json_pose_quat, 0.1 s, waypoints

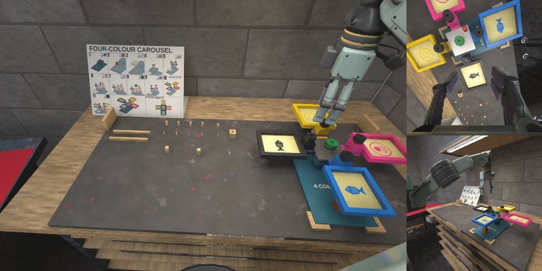R 656 -265 274, 0 0 -100, -95 32 0, 70. Base. Camera 239 5 553, 73 5 -68, 7 -100 0
{"arm": {"position": [0.656, -0.265, 0.274], "rotation": [0.001, -0.583, 0.812, -0.001], "gripper": 0.070}, "base": [0.000, 0.000, 0.000]}

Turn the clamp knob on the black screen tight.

{"done": true}
